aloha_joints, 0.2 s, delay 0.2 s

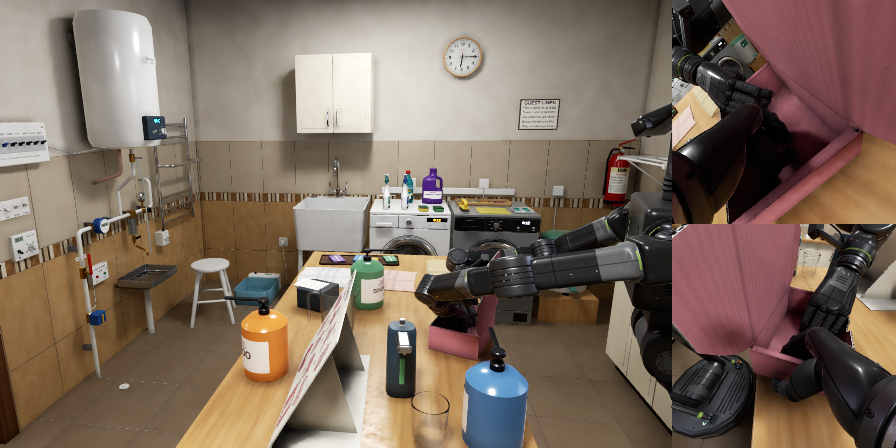R joints 52 19 -49 55 95 -93 -52, 441 -89 890, -51 8 -86, 8 100 5, 28, tips 15 25 124, 22 69 124, 3 67 124, -13 68 121, -28 83 109. L joints 79 17 -109 55 139 -63 -86, 478 49 875, -13 -1 -99, 28 96 -5, 16, tips 16 -35 122, 21 -67 125, 4 -65 123, -12 -68 121, -28 -72 109. Torso joints 374. Base. Camera 252 1335 1537, 43 -87 -23, -90 -44 -1
[1.375, 0.302, -1.907, 0.958, 2.424, -1.096, -1.497, 0.17, 0.016, -0.035, 0.122, 0.021, -0.067, 0.125, 0.004, -0.065, 0.123, -0.012, -0.068, 0.121, -0.028, -0.072, 0.109, 0.901, 0.332, -0.851, 0.960, 1.660, -1.615, -0.909, 0.29, 0.015, 0.025, 0.124, 0.022, 0.069, 0.124, 0.003, 0.067, 0.124, -0.013, 0.068, 0.121, -0.028, 0.083, 0.109, 0.374, 0.000, 0.000, 0.000]

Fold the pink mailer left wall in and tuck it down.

[1.358, 0.292, -1.915, 0.933, 2.419, -1.106, -1.506, 0.31, 0.015, -0.025, 0.124, 0.021, -0.069, 0.125, 0.004, -0.069, 0.125, -0.012, -0.070, 0.122, -0.028, -0.072, 0.109, 0.897, 0.328, -0.852, 0.935, 1.663, -1.624, -0.907, 0.32, 0.015, 0.023, 0.124, 0.021, 0.070, 0.125, 0.004, 0.069, 0.125, -0.013, 0.069, 0.121, -0.028, 0.077, 0.109, 0.373, 0.000, 0.000, 0.000]
